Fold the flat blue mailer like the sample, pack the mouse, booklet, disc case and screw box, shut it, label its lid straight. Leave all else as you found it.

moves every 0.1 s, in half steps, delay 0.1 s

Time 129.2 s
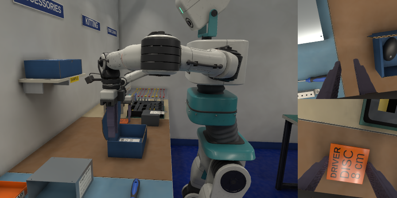C512 R456612580500600500600500494087e523517599 L467574430500600501508499600030e506501366

R500440500e508472510
R501420497e511462511
R504412494e513460512
R511418485500498500500
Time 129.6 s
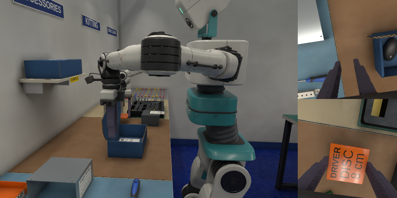C512 R456600580500600501600500494087e525512602 L467574430500600501508499600030e507501366

R529442463500488500500
R543468443499478498500
R552486433499460498500
R555498430499446498500
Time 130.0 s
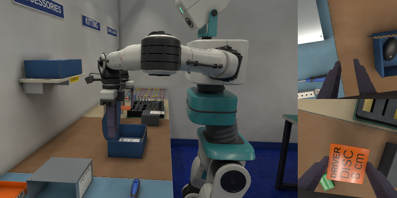C512 R462586573500600501600500503087e529506604 L467574430500600501508499600030e506501366

R557502429499440498500
R555502430499438498500e500492500
R552500427499438498500
R546500423499438498500
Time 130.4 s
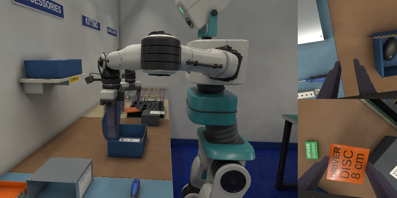C512 R474586557500600501589500546087e530506605 L467574430500600501508499600030e506501366

R531500418499438498500
R515500415498440501500
R501500412498440501500
R492500411499438498500e440498442
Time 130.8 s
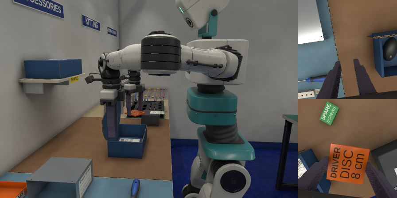C512 R480586539499600500558500581087e523506600 L467574430500600501508499600030e506501366

R490500410499438498500e442492436
R488500411500444500500
R488500412500464500500
R488500412498484501500
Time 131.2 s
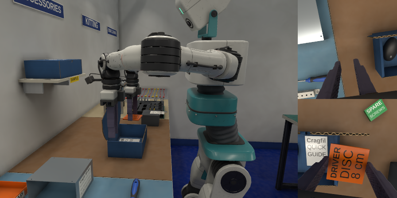C512 R478586519500600501515499599087e509505586 L467575430500600501508499600030e506502366

R489508414
R489520421
R493546443
R496572467e488534464
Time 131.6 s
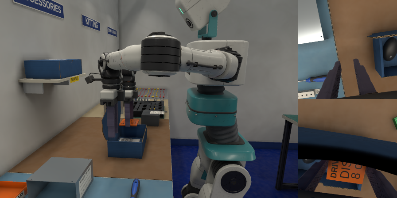C512 R475589498500600500508500600087e499510567 L467574430500600501508499600030e506501366

R498586488e494540479 Le498498501
R499586498e499544485
R501562502
R498528501
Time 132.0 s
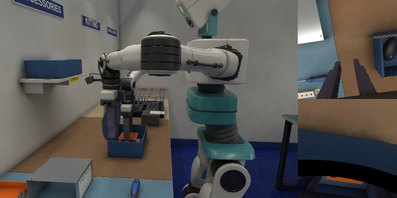C512 R475606496500600500508500600087e498517563 L468575430500600501508499600030e506501366

R501512502
R500504500
hold
hold
R500502500500500500511
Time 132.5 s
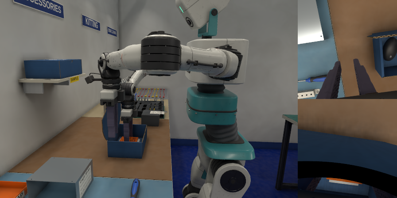C512 R475610496500600500508500600087e499519563 L467574430500600501508499600030e506501366

hold
hold
hold
hold
hold
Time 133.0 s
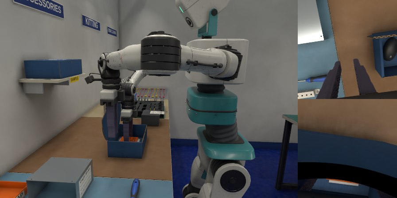C512 R475610496500600500508500600098e499519563 L467574430500600501508499600030e506501366

hold
R500498500
R500482500
R500456500
R501428502500500500497
R501400504e499442513
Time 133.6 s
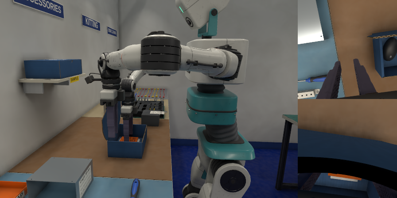C512 R475603496500600500508500600098e499517564 L467574430500600501508499600030e506501366

R510404526500496500496
R524434564502488499500
R531468593501480497500
R531494610499476498500
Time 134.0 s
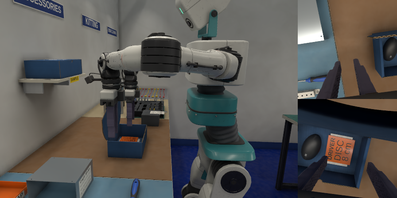C512 R478586505499600500502500600094e502506573 L467574430500600501508499600030e507502366

R522504616499476498497e567494599
R510504618502476499500
R495502617502474499500
R484502617502474499500
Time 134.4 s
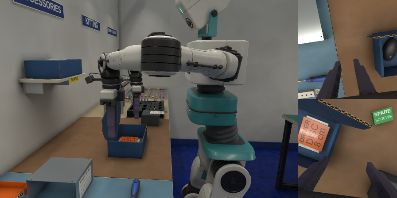C512 R482586534499600499480500598091e521505598 L467574430500600501508499600030e507502366

R457500595502476499496
R421500562502476499500
R393500534502476499500e460498468
R382500515502474499500e439496446
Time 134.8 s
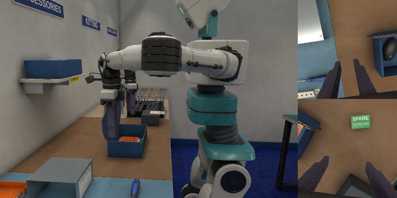C512 R467586550500600499463501593087e522506599 L467574430500600501508499600030e506501366

R388504493503474501496e435502435
R403512468501476502500e436512428
R430512462501482502500
R468506478501490504500
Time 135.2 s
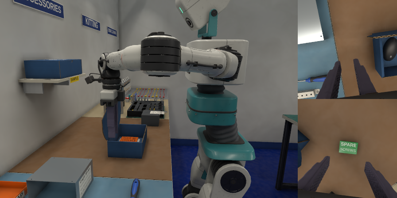C512 R448588547501600499448501586083e511507588 L467574430500600501508499600030e506501366

R493502492
hold
hold
hold
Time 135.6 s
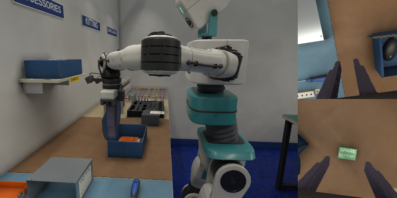C512 R446588546500600500446500584083e509508585 L467574430500600501508499600030e506501366

hold
R497500499
hold
R499500498
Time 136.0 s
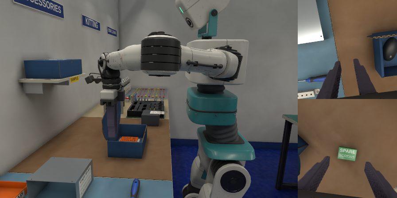C512 R445588545500600500446500584083e508508584 L467574430500600501508499600030e506501366

hold
hold
R500540500500504500500
R500582500500506500500
R500598500500506500500
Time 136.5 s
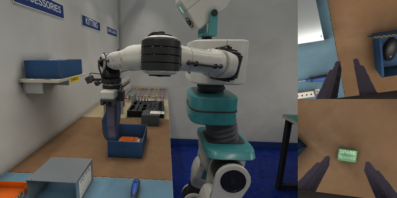C512 R445594545500600500448500585083e508509584 L467574430500600501508499600030e506501366

R500590500500506500497e491538482
R500562500500504500500
R500530500
R501510502
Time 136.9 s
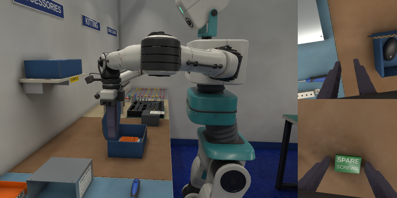C512 R445611545500600500451500587083e507518581 L467574430500600501508499600030e506501366

hold
R500500500500500500497
hold
R500500500500500500497
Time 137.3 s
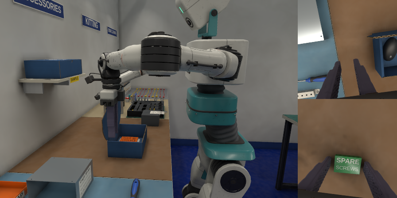C512 R445611545500600500451500587077e507519581 L467574430500600501508499600030e506501366

hold
R500500500500500500497
hold
R500500500500500500497
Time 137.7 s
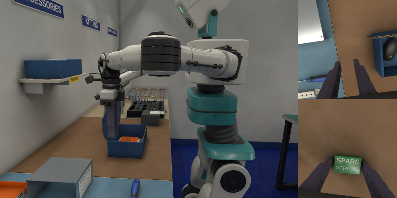C512 R445611545500600500451500587071e507519581 L467574430500600501508499600030e506501366

hold
R500500500500500500497
hold
R500500500500500500497
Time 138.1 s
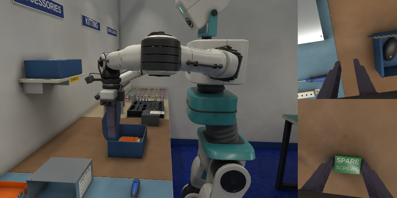C512 R445611545500600500451500587065e507519581 L467574430500600501508499600030e506501366

hold
R500500500500500500497
hold
R500500500500500500497
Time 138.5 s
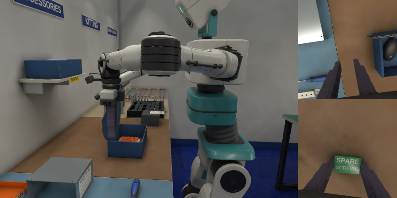C512 R445611545500600500451500587060e507519581 L467574430500600501508499600030e506501366

hold
R500500500500500500497
R500500500500500500497
R500500500500500500497
hold
hold
R500500500500500500497
hold
hold
R501500502
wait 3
R500486500
R500464500
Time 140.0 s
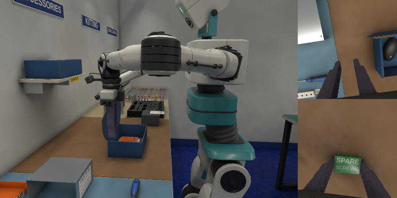C512 R445611546500600500451500587060e507519581 L467574430500600501508499600030e506501366

R500424500
R502392499
R513380500500502500500e513440523 Le500500500
R532392501500508500500e522442530
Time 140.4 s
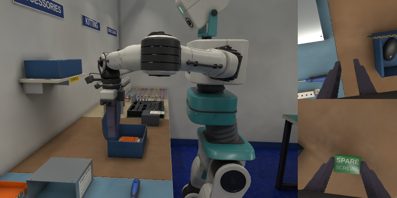C512 R446593545500600500451500587060e508512584 L467574430500600501508499600030e506501366

R572440503499520498500e540466549
R606490503499530498500e556492564
R621514504499534498500e559500561
R619522493499534498500e553506549
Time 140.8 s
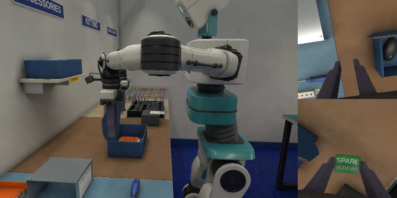C512 R463582546499600500466500594060e517504594 L467574430500600501508499600030e506501366

R590518455499534498500e516506515
R554514416499534498500e467502470
R518510389501534497500e433500436
R493504379499534498500e423500416
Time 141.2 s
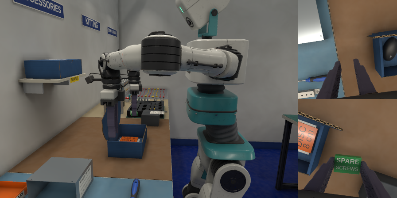C512 R480585533499600501492499600060e521504598 L467575430500600501508499600030e506501366

R485500375497526499500e429500407
R484504378497514499500
R484522389
R487550404
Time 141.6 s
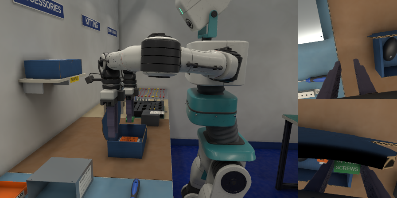C512 R476586506500600500508499600060e504505577 L467574430500600501508499600030e507502366

R491586443498500501500
R497606482e493552475
R500580500e501540491
R499540503e503520501
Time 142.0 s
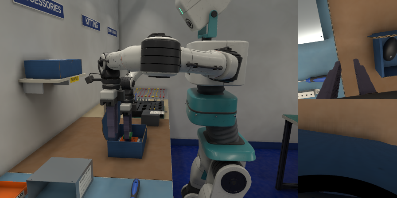C512 R475606496501600500508500600060e498516563 L467574430500600501508499600030e506501366

R499516503
hold
R501502502
R501502502500500500497
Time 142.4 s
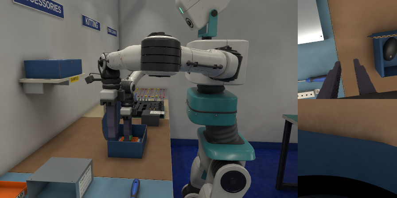C512 R474607496500600500508500600060e498517563 L467574430500600501508499600030e506502366

R501502502500500500510
hold
hold
hold
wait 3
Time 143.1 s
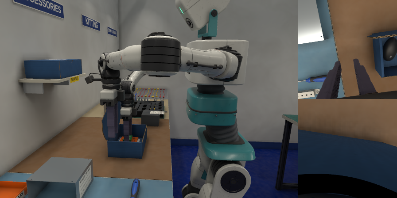C512 R474608496500600500508500600070e498517563 L467574430500600501508499600030e506502366

hold
R500492500
R500470500
R498444501500500500497
R498416501
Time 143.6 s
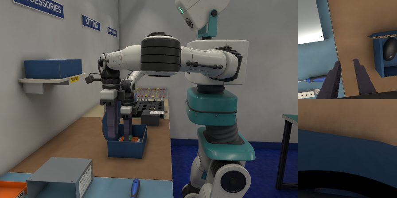C512 R475605496500600500508500600070e498515564 L467574430500600501508499600030e506502366

R500398506
R503404535e515446539
R504424567502500499497e527454560
R503454593e540470579
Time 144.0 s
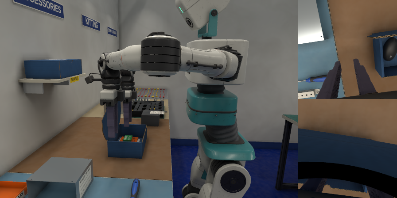C512 R475585499500600500508500600067e500505569 L467574430500600501508499600030e506501366

R504476607499500498497
R504484614
R504486614502500499497
R504486612
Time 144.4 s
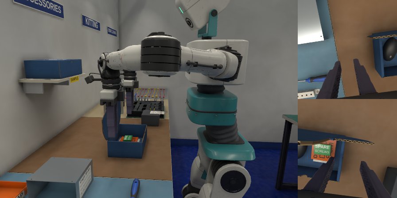C512 R476577522500600499508501600061e512501588 L467574430500600501508499600030e507501366

R503486604502500499497e563494560
R503492565
R501498521502500499497
hold
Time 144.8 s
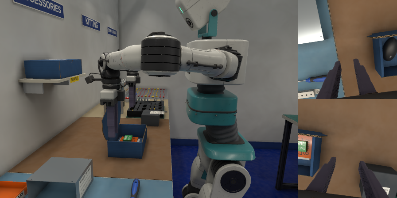C512 R477574543500600499508501600052e525501601 L467574430500600501508499600030e507502366

R499500498502502499497
hold
R500500500500500500497
hold
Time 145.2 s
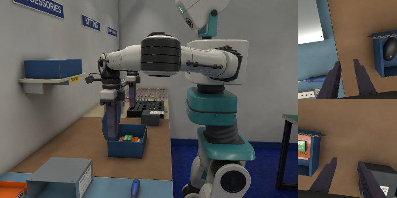C512 R477574543500600500509500600046e524501601 L467574430500600501508499600030e506501366

R498500501500500500497
hold
R500500500500500500497
hold
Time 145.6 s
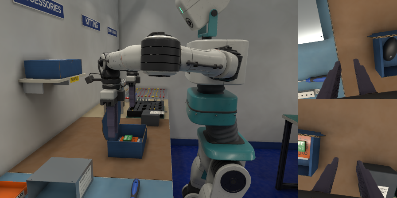C512 R477574543500600500508500600043e524501601 L467574430500600501508499600030e506501366

R499500498500500500497
hold
R500500500500500500497
hold
